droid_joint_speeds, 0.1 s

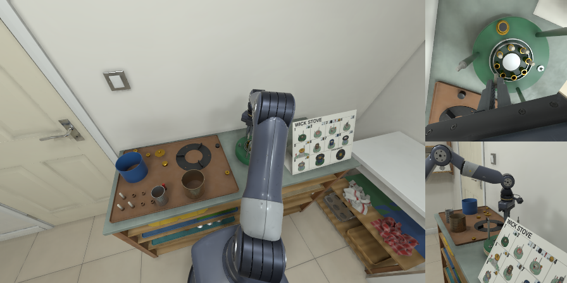R joints 25 54 54 0 73 28, 591 -252 160, -1 0 -100, -80 -60 1, 7. Torso joints 519. Base. Head -16 45. Camera 20 130 747, 68 -19 -71, -27 -96 0

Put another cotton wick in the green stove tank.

[0.06, 0.12, -0.10, 0.00, -0.02, -0.06, 1.00, 0.001, 0.000, 0.000, 0.00, 0.00, 0.00]
